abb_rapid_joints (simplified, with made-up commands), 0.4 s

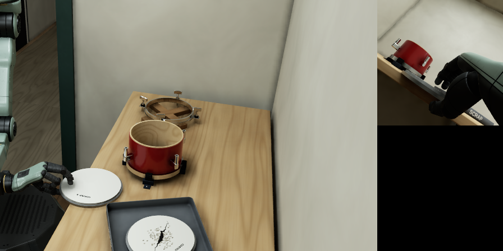R joints 87 24 69 95 -90 -87, 367 -509 813, 85 5 -53, 53 3 85, 40, tips 20 26 149, 31 86 150, 8 86 150, -14 49 80. Torso joints 489. Base. Camera 579 -1891 1848, 12 86 -49, 99 -9 9
MoveAbsJ [87.0,24.1,69.3,95.0,-89.8,-86.6], v10, fine, tool0;
g_MoveTo 40.4;
Set_thumb [19.6,26.2,149.1];
Set_index [30.8,85.5,149.8];
Set_middle [8.0,85.9,149.7];
Set_ring [-13.6,48.7,79.9];
Set_torso [489.1];
Set_base [0.0,0.0,0.0];

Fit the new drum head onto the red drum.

MoveAbsJ [85.8,24.0,69.5,94.9,-88.5,-86.6], v30, fine, tool0;
g_MoveTo 40.5;
Set_thumb [19.6,26.7,148.5];
Set_index [30.8,85.9,150.0];
Set_middle [7.8,85.5,149.9];
Set_ring [-13.6,48.7,79.3];
Set_base [-0.1,0.0,0.0];
